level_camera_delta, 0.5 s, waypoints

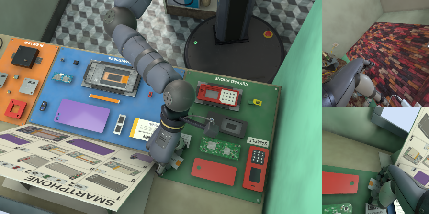R -66 800 148, 13 99 -11, -64 0 -77, 17, tips 17 24 107, 17 69 108, 6 44 69, -10 41 62, -21 40 56. L 522 519 314, -40 -5 -91, -86 36 36, 96, tips 15 12 123, 21 -106 124, 4 -106 125, -13 -107 122, -28 -104 102. Camera 804, -12 93 36, 99 13 0

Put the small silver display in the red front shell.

R500485501500496500497t500501499i500497499m500500500r500500500l500500500 L500500500
